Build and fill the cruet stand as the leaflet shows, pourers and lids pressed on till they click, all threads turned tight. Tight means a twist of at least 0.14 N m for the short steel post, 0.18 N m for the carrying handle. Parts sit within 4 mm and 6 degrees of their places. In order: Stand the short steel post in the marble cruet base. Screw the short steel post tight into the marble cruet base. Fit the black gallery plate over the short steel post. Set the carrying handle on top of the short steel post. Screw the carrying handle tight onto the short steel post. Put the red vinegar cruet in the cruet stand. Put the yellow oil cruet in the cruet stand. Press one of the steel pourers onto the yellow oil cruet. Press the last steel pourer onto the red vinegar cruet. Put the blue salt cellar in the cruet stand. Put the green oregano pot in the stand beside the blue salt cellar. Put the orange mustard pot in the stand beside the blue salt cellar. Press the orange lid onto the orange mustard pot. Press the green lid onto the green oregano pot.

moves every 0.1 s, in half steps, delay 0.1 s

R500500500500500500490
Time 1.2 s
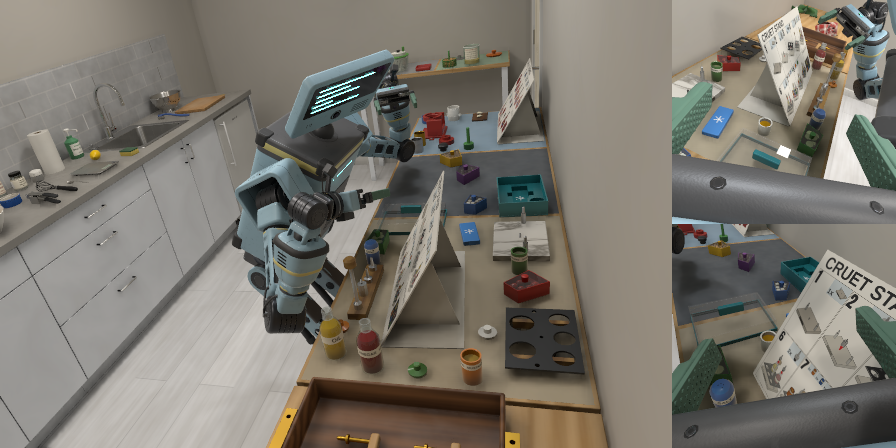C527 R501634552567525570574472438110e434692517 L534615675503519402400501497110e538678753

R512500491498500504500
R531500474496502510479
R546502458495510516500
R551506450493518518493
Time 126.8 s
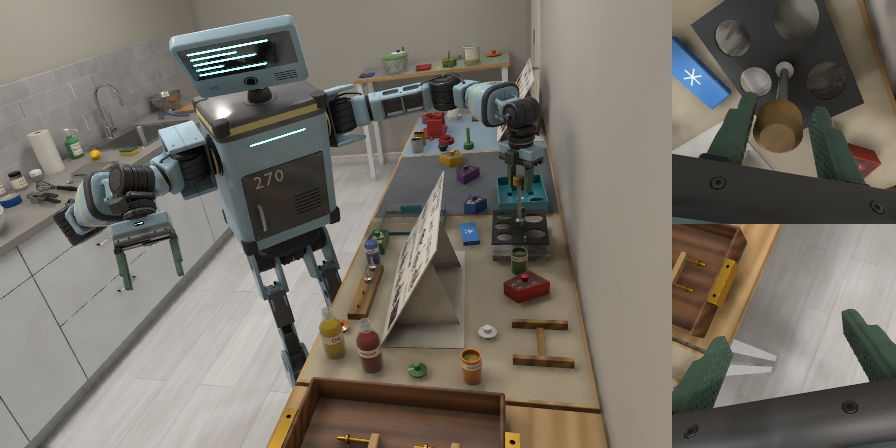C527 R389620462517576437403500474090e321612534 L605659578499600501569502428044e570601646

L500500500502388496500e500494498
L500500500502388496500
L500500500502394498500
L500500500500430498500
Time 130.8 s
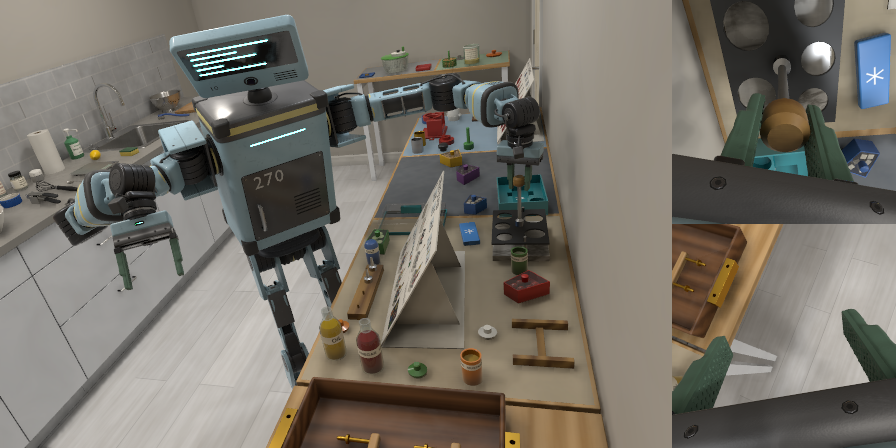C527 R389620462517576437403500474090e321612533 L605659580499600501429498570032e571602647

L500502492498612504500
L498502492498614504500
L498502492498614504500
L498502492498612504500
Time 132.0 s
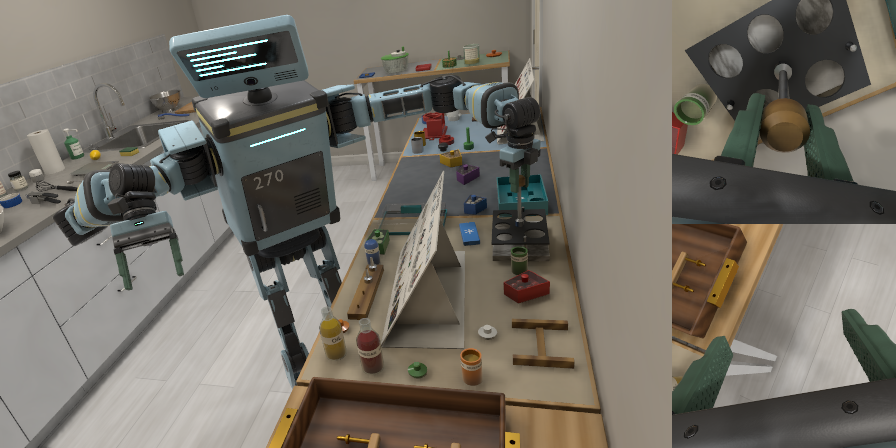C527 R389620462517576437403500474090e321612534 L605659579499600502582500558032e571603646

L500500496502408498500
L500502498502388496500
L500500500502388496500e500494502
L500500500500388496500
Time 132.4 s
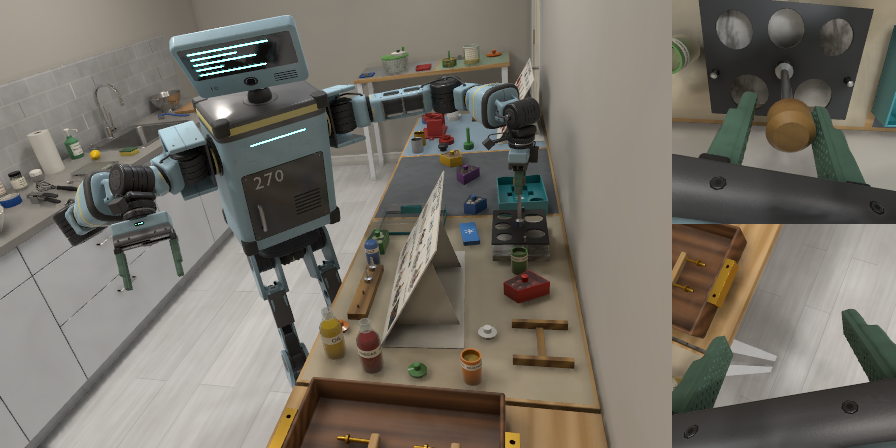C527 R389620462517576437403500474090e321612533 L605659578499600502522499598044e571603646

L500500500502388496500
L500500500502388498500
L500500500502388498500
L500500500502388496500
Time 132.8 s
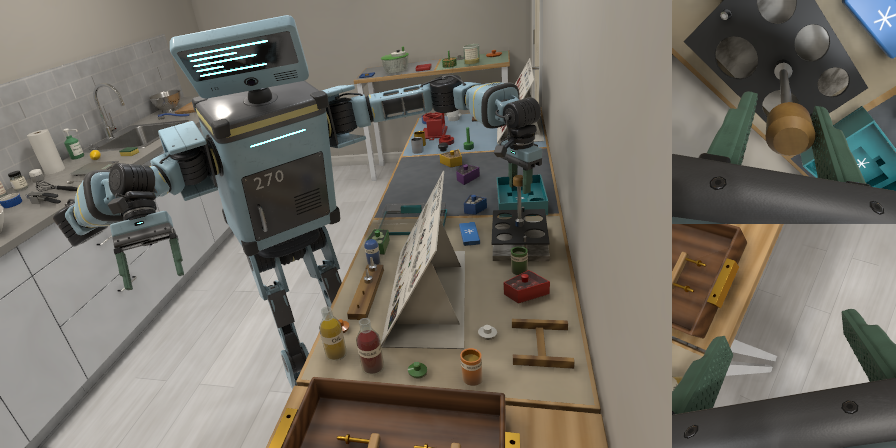C527 R389620462517576437403500474090e321612533 L605659578498600502443498582044e571603646

L500500500502388496500e498490502
L500500500502388496500
L500500500502388496500
L500504500502388496500
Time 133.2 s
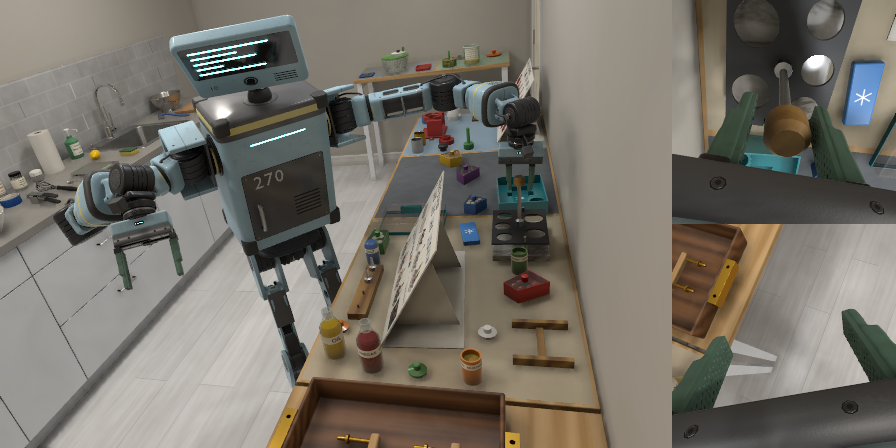C527 R389620462517576437403500474090e321612534 L605659578499600502401499513044e570602646

L500500500502388496500
L500498500502388496500
L500500500502388496500
L500500500502388496500
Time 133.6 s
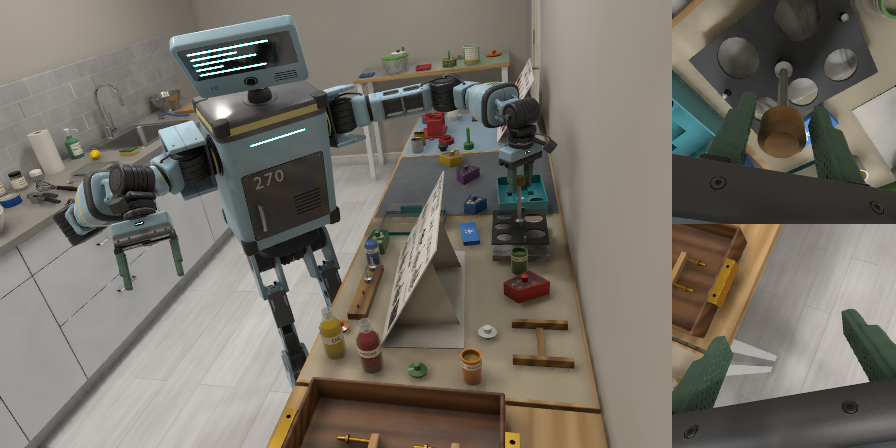C527 R389620462517576437403500474090e321612534 L605659578499600502423500436044e570602646

L500500500502388496500e500494500
L500500500502388496500
L500500500500388496500
L500500500500388496500
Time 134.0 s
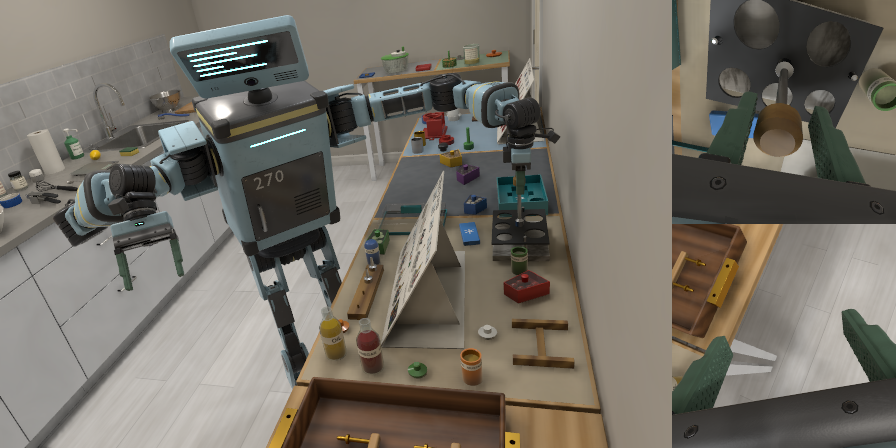C527 R389620462517576437403500474090e321612533 L605659578499600501495501400044e571601646

L500500500502388498500
L500500500502388498500e498490498
L500500500502388496500
L500500500502388496500
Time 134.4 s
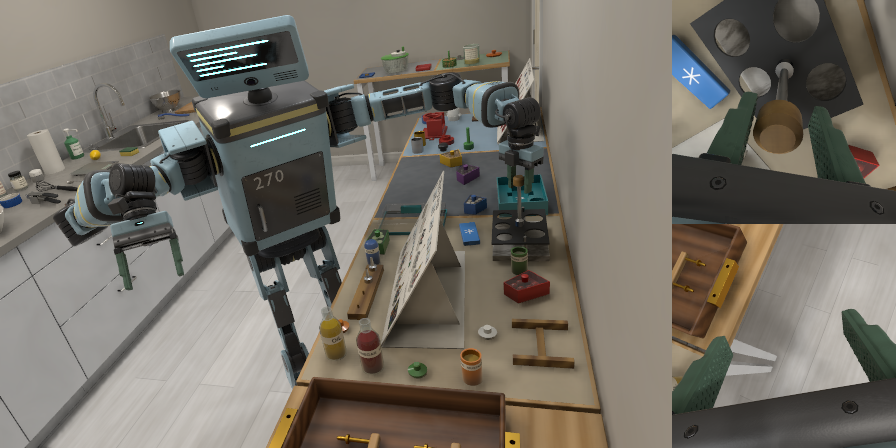C527 R389620462517576437403500474090e321612534 L605659578499600501571501429044e570600646

L500502500502388498500
L500500500502388498500
L500500500502396498500
L500500500502434498500
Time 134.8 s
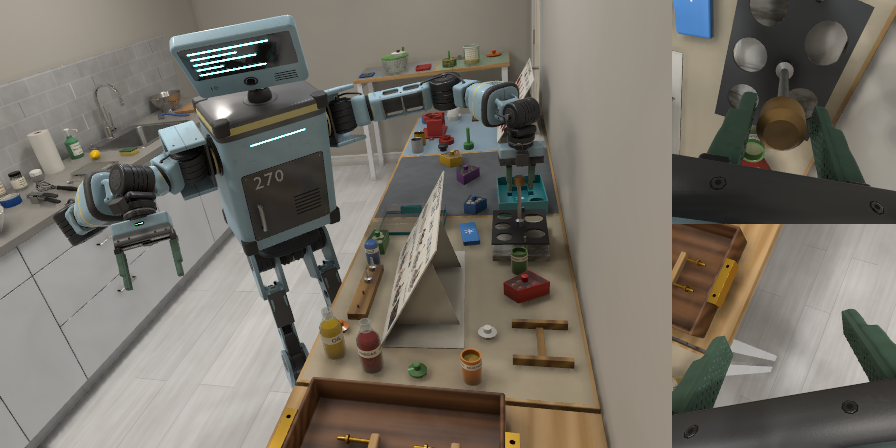C527 R389620462517576437403500474090e321612534 L605659578499600501600501502044e570601646

hold
hold
L500500500500500500500
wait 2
L500500500498546502485
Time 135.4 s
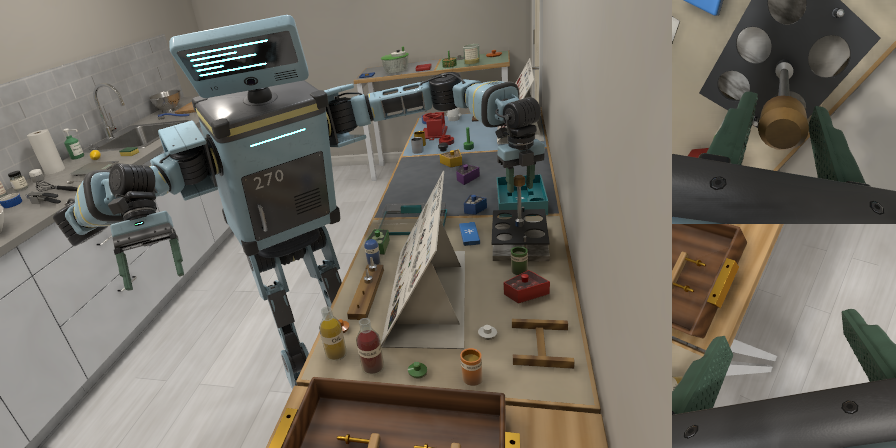C527 R389620462517576437403500474090e321612534 L605659578499600501599501513044e570601646

L500500500498592502500
L500502502498612502500e500494502
L504502500498612504500
L504502500498612504500
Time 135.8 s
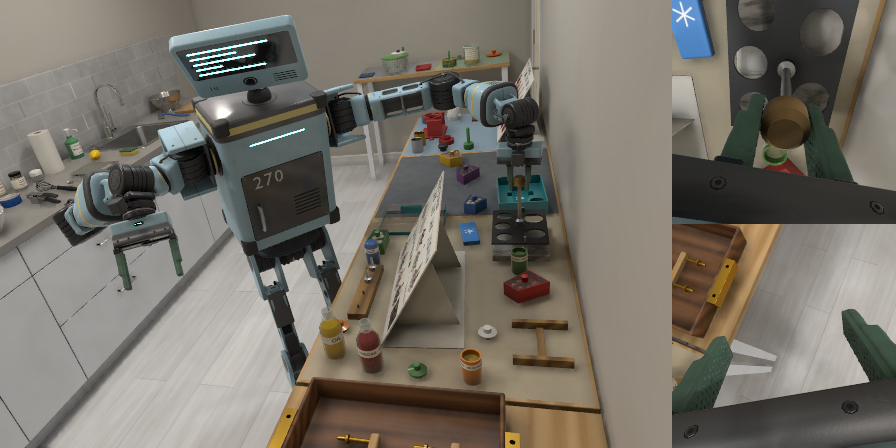C527 R388620462517576437403500474090e321612534 L604659578499600501582501443032e570600646

L506502500498608504500
L506502500500582502500
L506502498500554502500
L506502498500540502500
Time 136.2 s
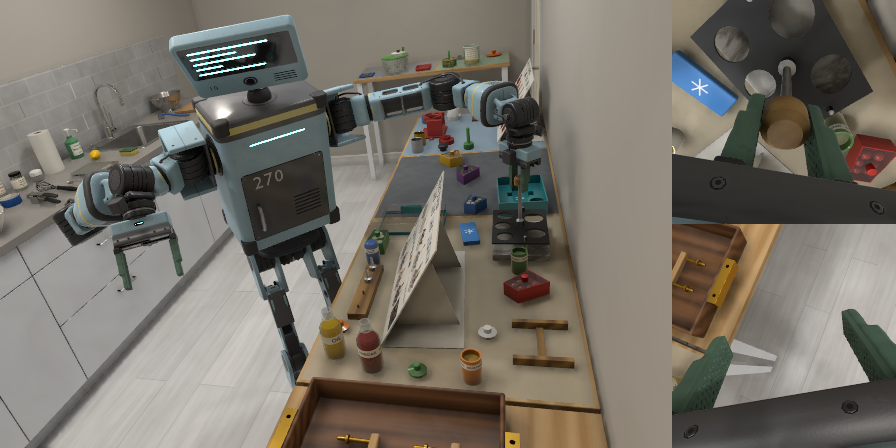C527 R388620462517576437403500474090e321612534 L604659579499600501534502406032e570601646

L506504498500538500500
L504504498500536500500
L506504496500542500500
L506502496498568502500
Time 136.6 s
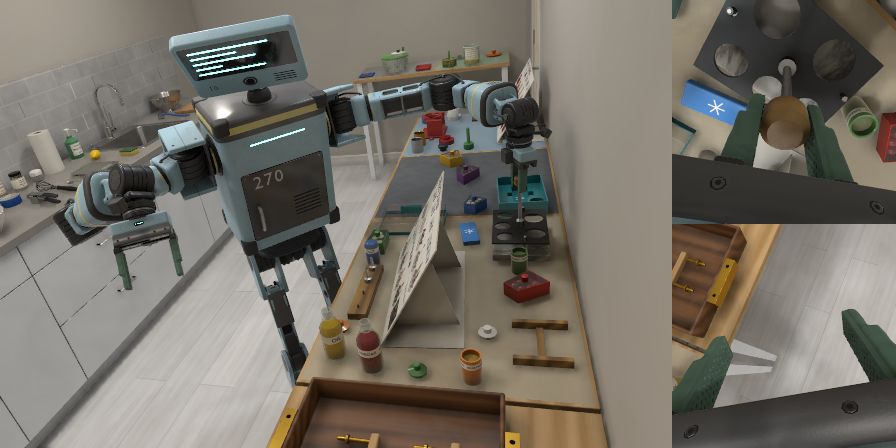C527 R388620462517576437403500474090e321612534 L604659579499600502506502400032e570601646

L506504496498590502500
L504504494498578502500
L504504494498554502500
L504504492498540502500e500494494
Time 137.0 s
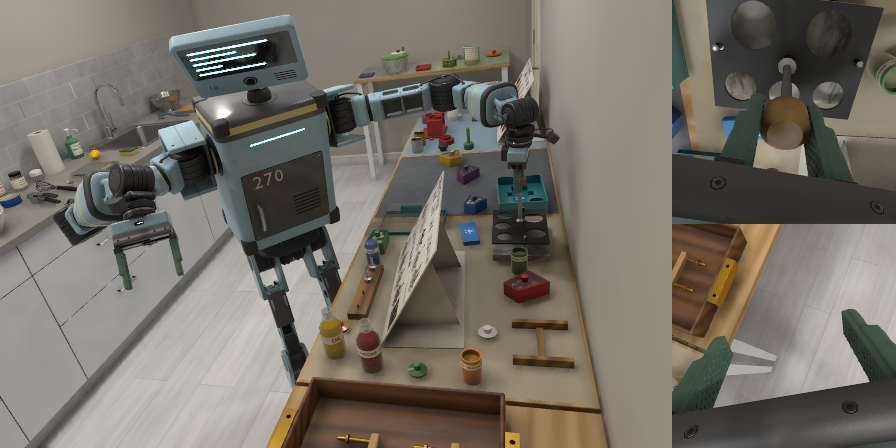C527 R389620462517576437403500474090e321612534 L604659580499600502454501411032e571602646

L506502492498538500500
L506502490498538500500
L504502490498542500500
L504504490498568502500
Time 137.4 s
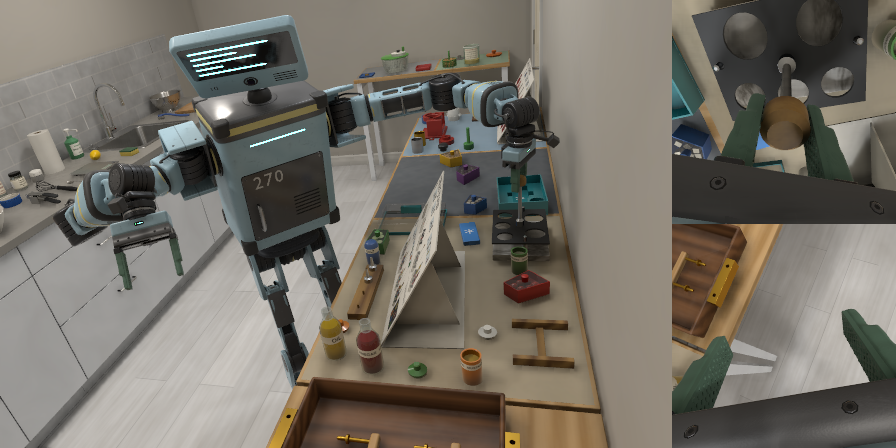C527 R389620462517576437403500474090e321612533 L604659580499600502430501428032e571601646

L504504490496596502500
L505502488496610504500
L503502488496612504500
L501502488496612504500e498494496
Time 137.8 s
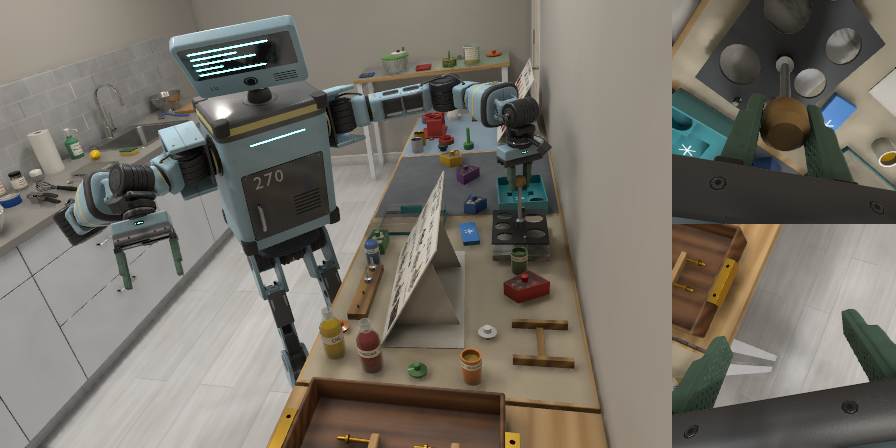C527 R389620462517576437403500474090e321612533 L605659580499600502400499495032e571602646

L500500490496612504500e498494498
L502500492498612504500
L500500492498614504500
L500500492498614506500
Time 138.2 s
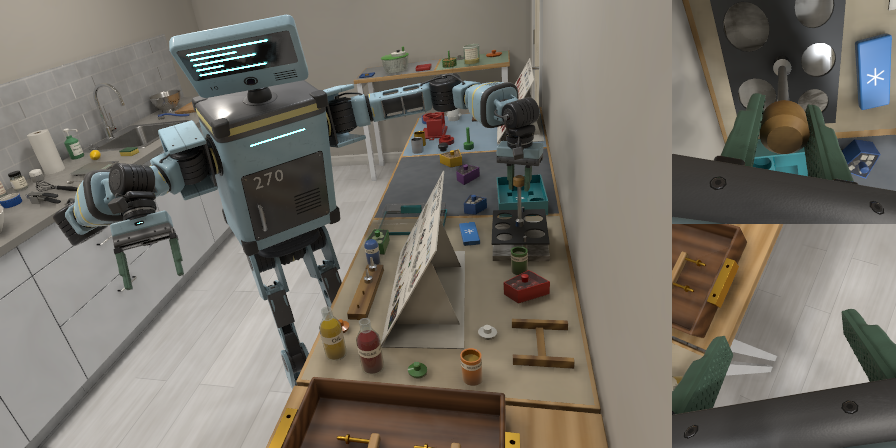C527 R389620462517576437403500474090e321612534 L605659579500600502429499570032e571602647

L500500492498612506500
L500500492498612506500
L500500494498612504500
L500500494498614504500e500496494
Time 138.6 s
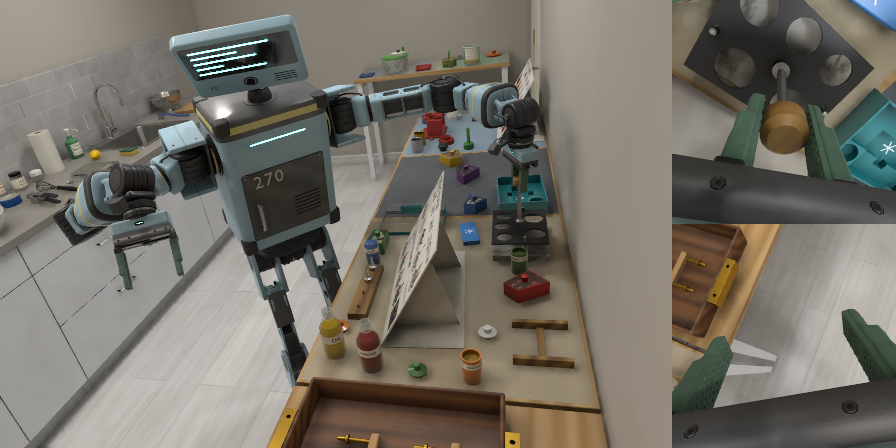C527 R389620462517576437403500474090e321612534 L605659579499600501503499600032e571603647

L500500494498608504500
L500500494498582502500
L502500494498554502500
L502500494498540502500
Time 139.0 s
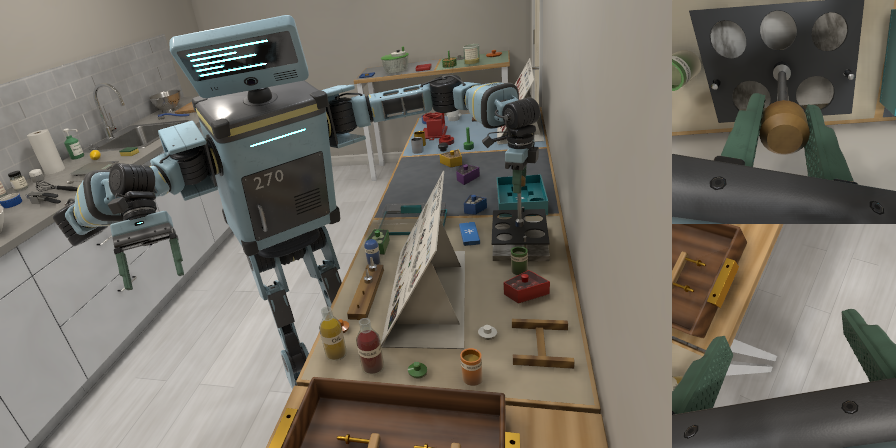C527 R389620462517576437403500474090e321612533 L605659579499600502560499580032e571603646

L500500494498538500500
L500500494498538500500
L502500494498536502500
L500500494498522502500
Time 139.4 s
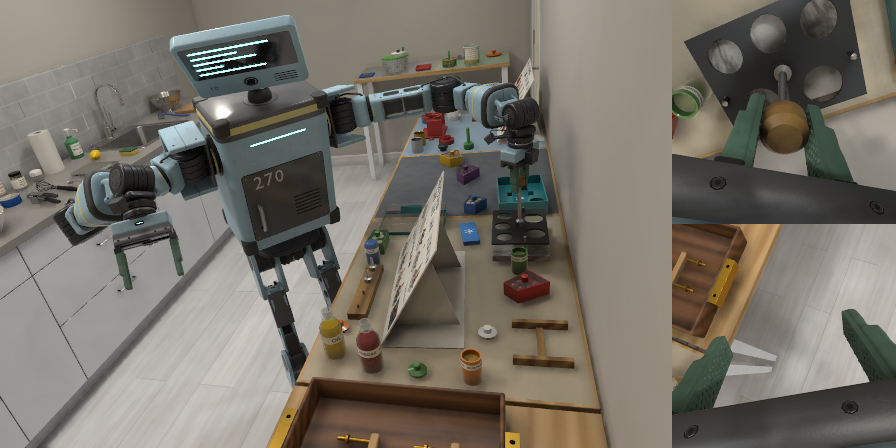C527 R389620462517576437403500474090e321612533 L605660579499600502580500560032e571603646

hold
hold
L500500498500500500500
hold
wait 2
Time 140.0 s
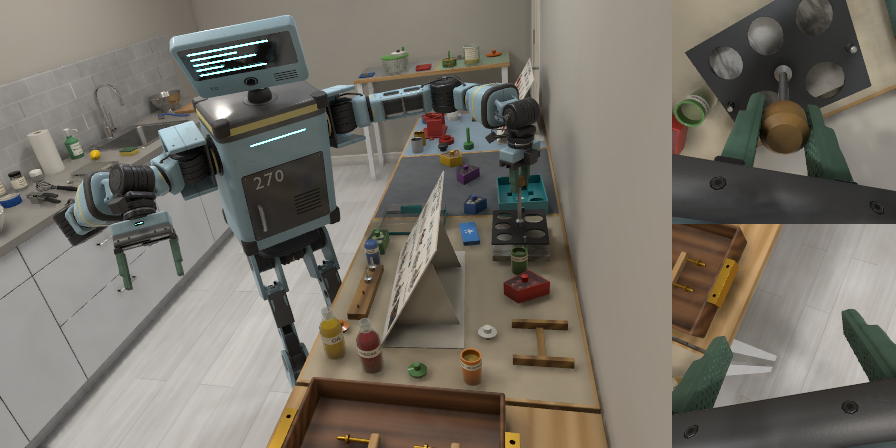C527 R389620462517576437403500474090e321612533 L605660579499600502582500557032e571603646

L500500500
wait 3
L500500498500492500512
L500500496500456498500
L502500494500418496500
L502500494502400496500
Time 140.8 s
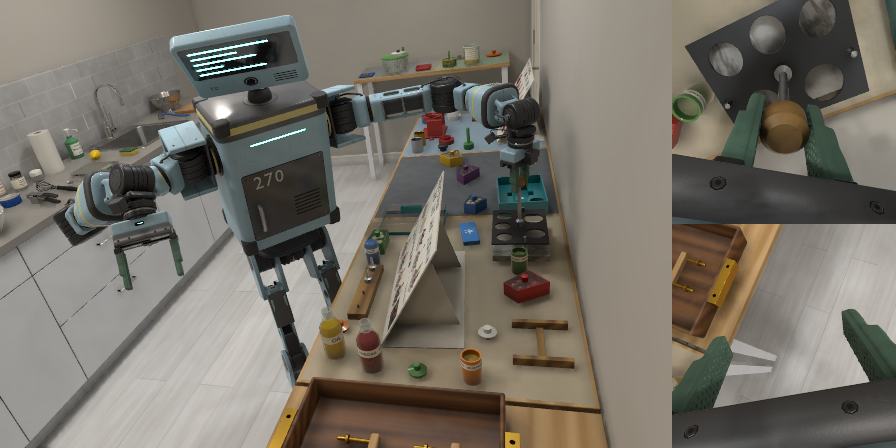C527 R389620462517576437403500474090e321612533 L605660579499600501568500573032e571604646

L502500496502394496500
L500500496502394496500
L500502500502396496500e500494498
L500500500502396496500
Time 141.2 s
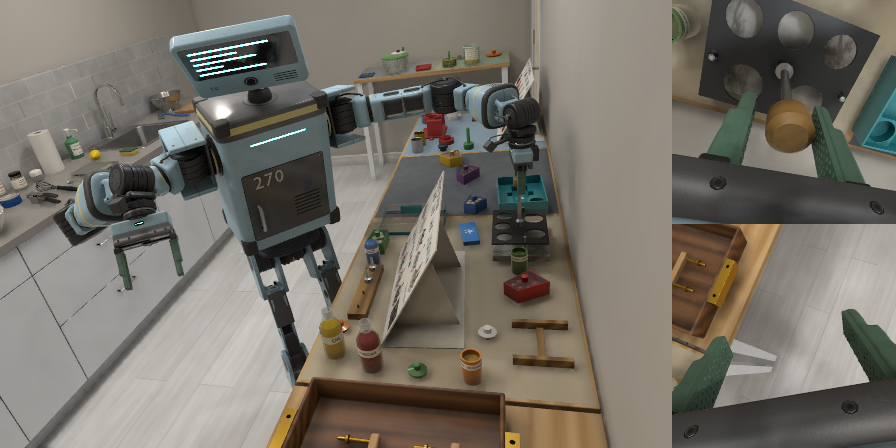C527 R389621462517576437403500474090e321612534 L605660578499600501498499600044e571603646

L500498500502394498500
L500502500502394498500
L500500500502396496500
L500500500502396496500
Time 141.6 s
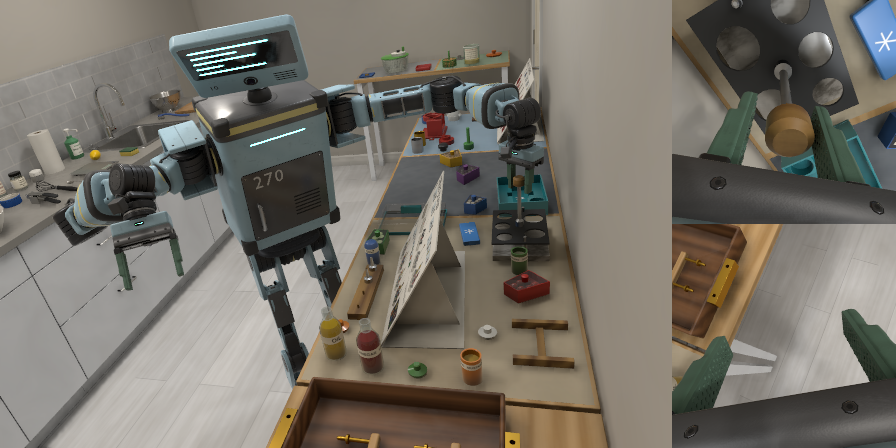C527 R389621462517576437403500474090e321612534 L605660578499600501428498570044e571603646

L500500500502396498500
L500500500502396498500e500494500
L500500500502402496500
L500500500502438498500
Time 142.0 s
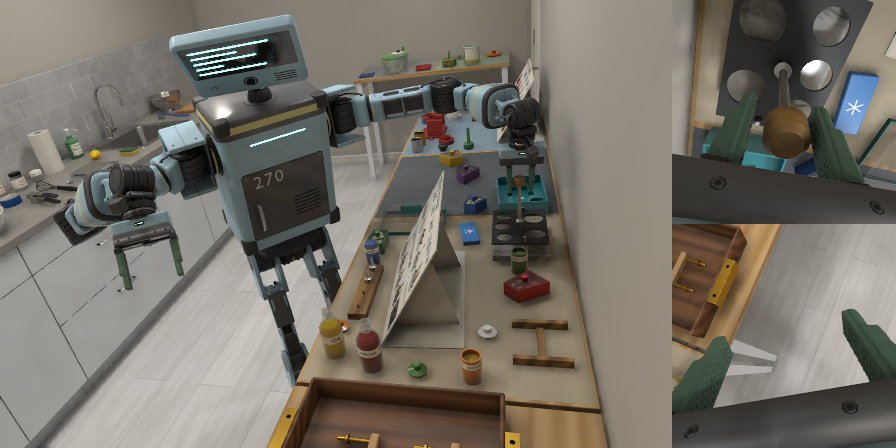C527 R389621462517576437403500474090e321613533 L605660578499600502400499500044e571603646

L500498500500478500500
hold
hold
L500500500498542500485
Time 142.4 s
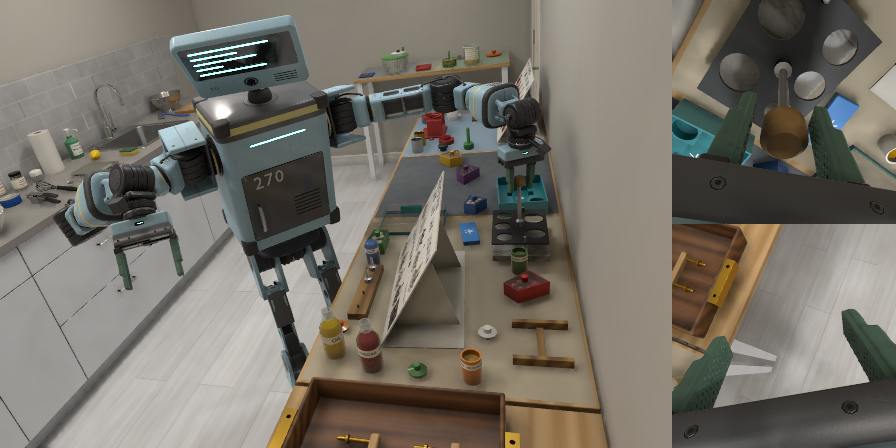C527 R389620462517576437403500474090e321612533 L605659578499600501402499482044e571603646

L500500500498586502500
L500502500498604502500
L502502502498604504500
L504502500498604504500e500496498
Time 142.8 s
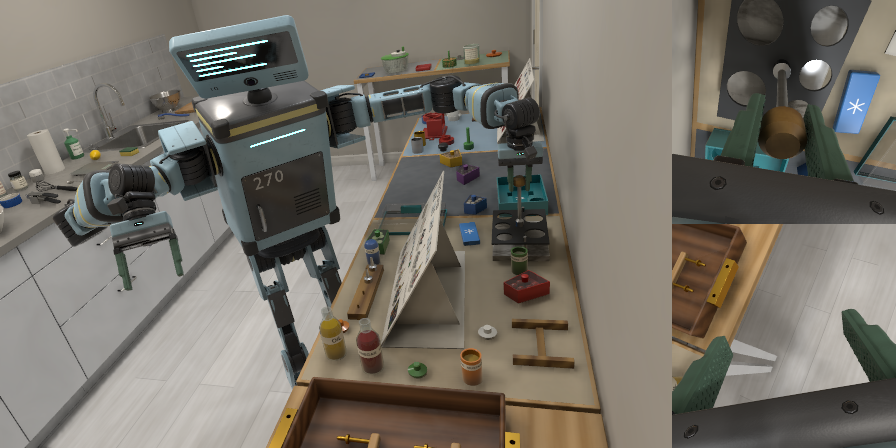C527 R388620462517576437403500474090e321612533 L604659578500600501408499540032e571604646

L506502500500600504500
L506502500500578502500
L506502500500552502500
L502502498500486500500
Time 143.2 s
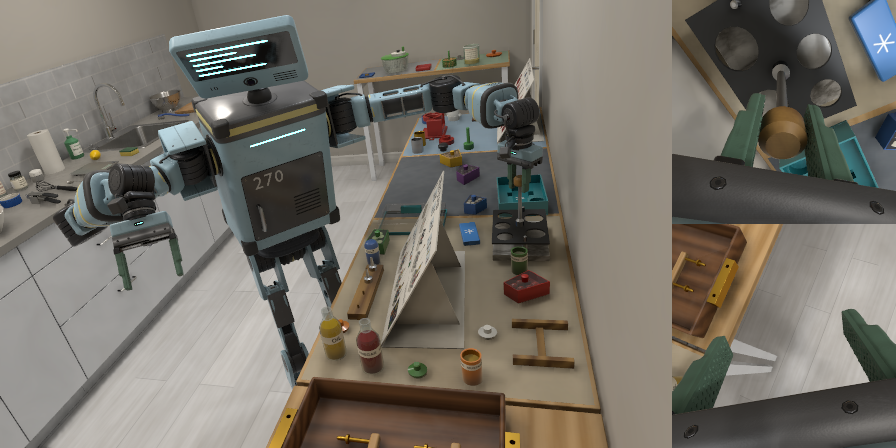C527 R389620462517576437403500474090e321612533 L604659579499600501450499586032e571603646

hold
hold
L502500496
hold
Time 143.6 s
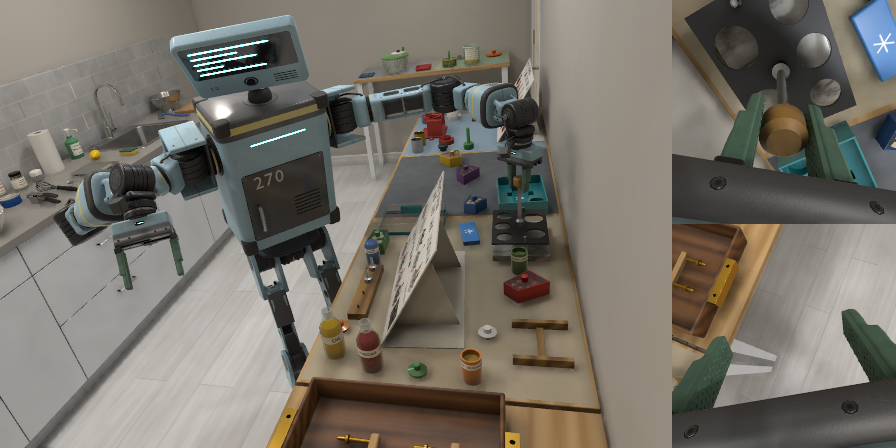C527 R389620462517576437403500474090e321612533 L604659579499600501442499581032e571603647

L502500496502498500490
hold
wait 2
L502500496500502500500
L502500496500508500500
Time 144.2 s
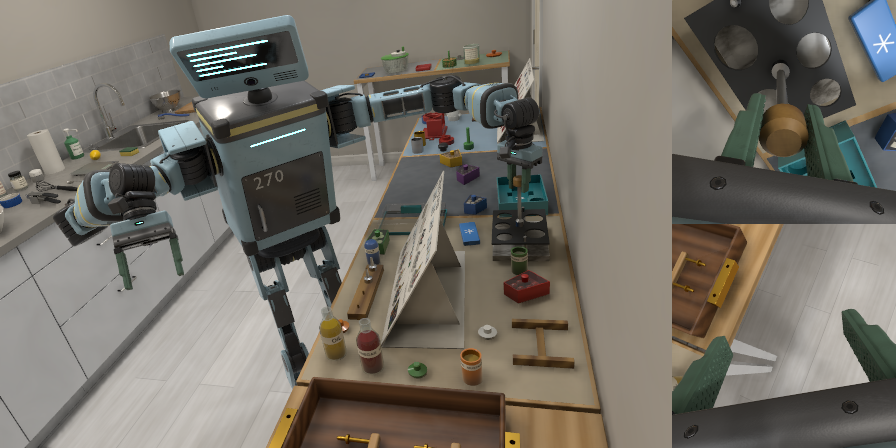C527 R389620462517576437403500474090e321612533 L604659579499600501441499581031e571603647

L502500496500512500500
hold
L502500494500504500500
hold
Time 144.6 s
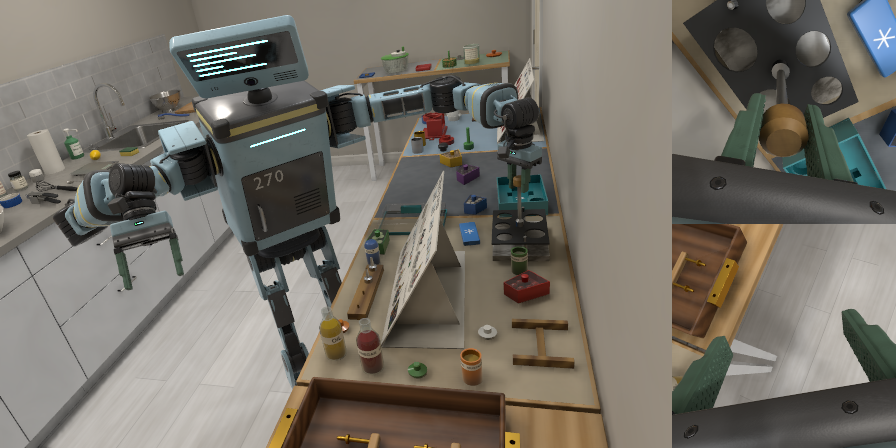C527 R389620462517576437403500474090e321612533 L604659579499600501445499584031e571603647

hold
L500502498500500500500
hold
hold
hold
L500500500
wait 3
L500500500500500500512
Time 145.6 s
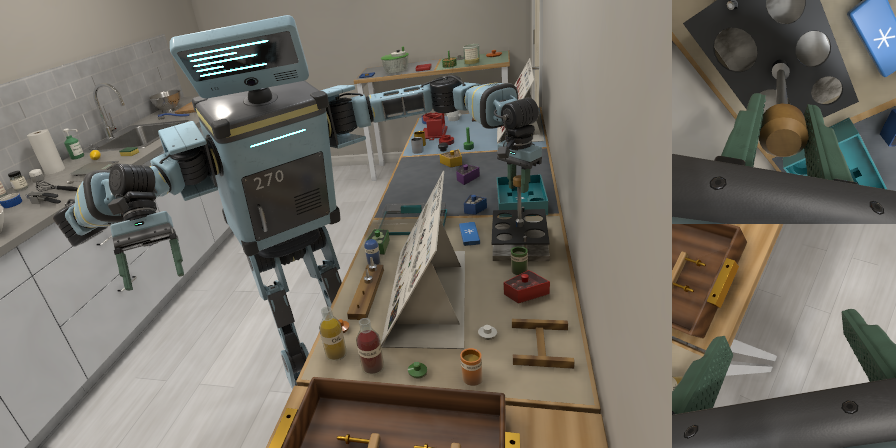C527 R389620462517576437403500474090e321612533 L604659579499600501445499584031e571603647

hold
hold
hold
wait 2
L502476496500502500500
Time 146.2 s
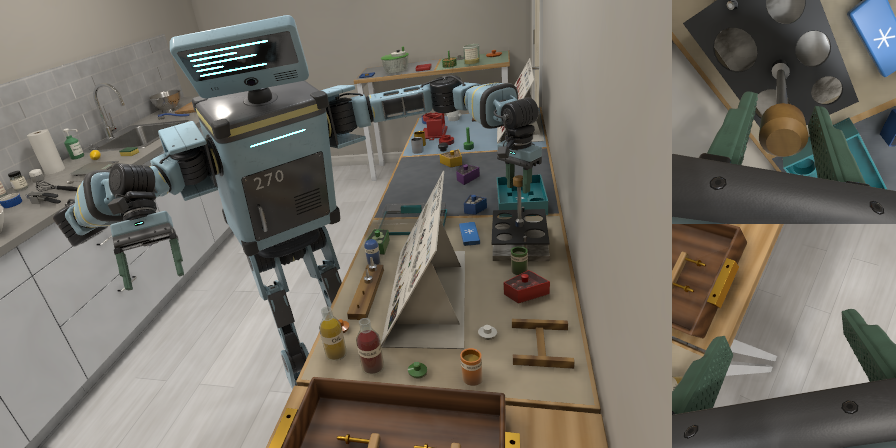C527 R389620462517576437403500474090e321612533 L604659579499600501445499584043e571603647

L502450494
L494442492
L481448489
L457450476
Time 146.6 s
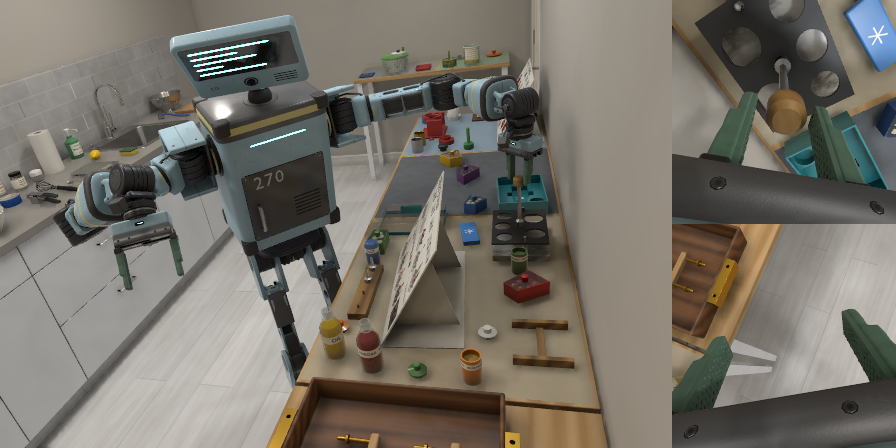C527 R389620462517576437403500474090e321612533 L603650578499600501446499584043e570600646

L436448463500500500505
L422452454500500502500
L418454450498500506507
L414460448496498510500e492478468
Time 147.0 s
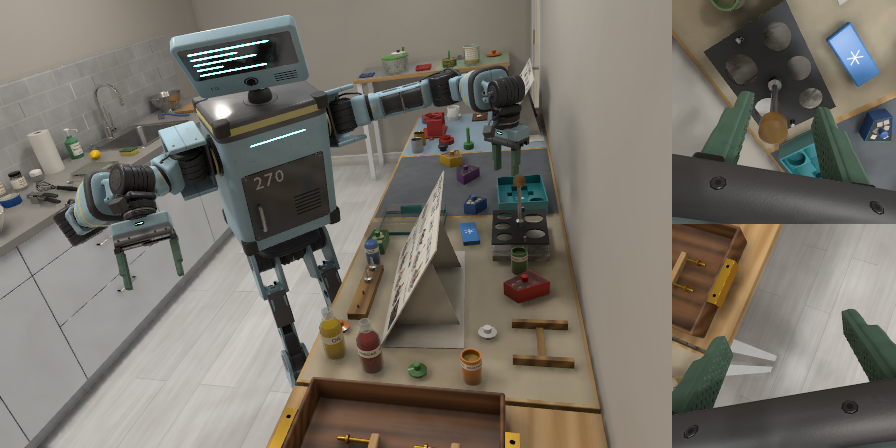C527 R389620462517576437403500474090e321612533 L589639570498600500446499584051e569596641

L413464446491496512500
L411470442489490513500
L409478441491484516500
L409480439489480515500
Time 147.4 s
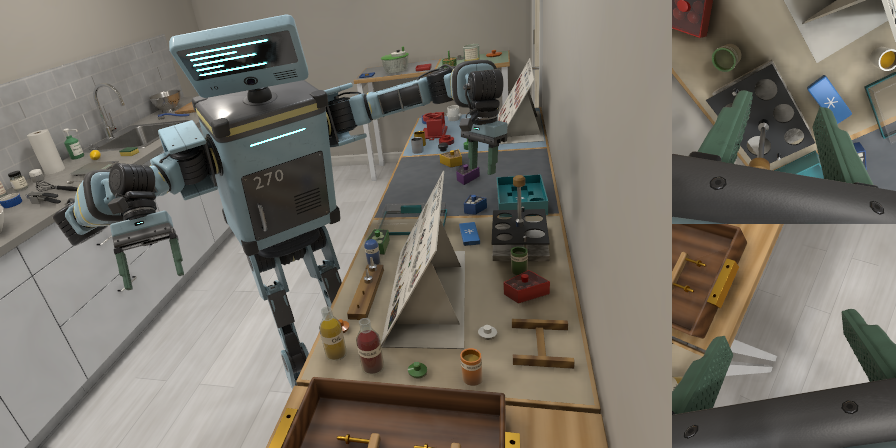C527 R389621462517576437403500474090e321612534 L570632558490599494442499581051e568593634

L411484438487478513500
L411490436487478513500e491496472
L411494434485476515500e490494467
L413500432483474515500
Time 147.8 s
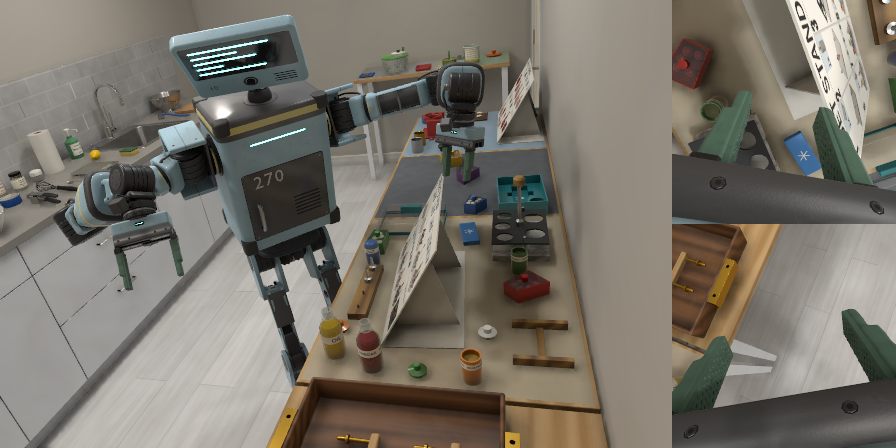C527 R389621462516576437403500474090e321613533 L551629544481597483430499571051e565593627

L413502432483474513500
L413514432483474511500
L415516432481474511500
L419518430481472511500
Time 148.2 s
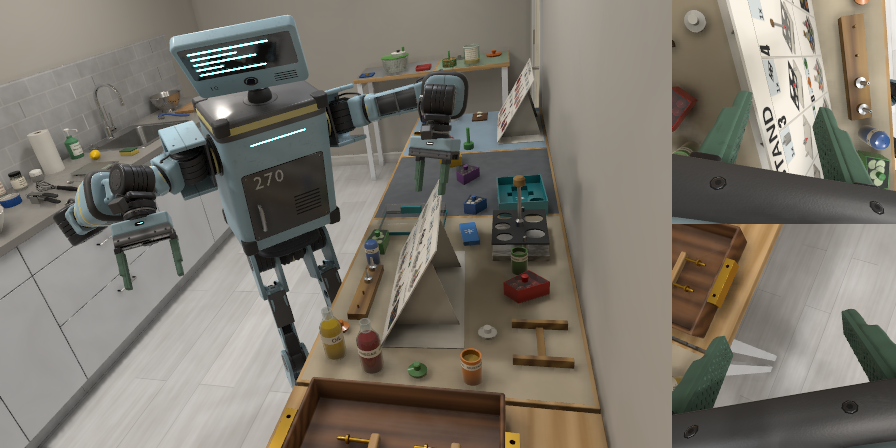C527 R389621462516576437403500474090e321612533 L532630529477592467417499556051e563594619

L421522430481472511500e480504459
L423530430482472509500e476504455
L425534430482472507500e472506451
L429540430482472505500
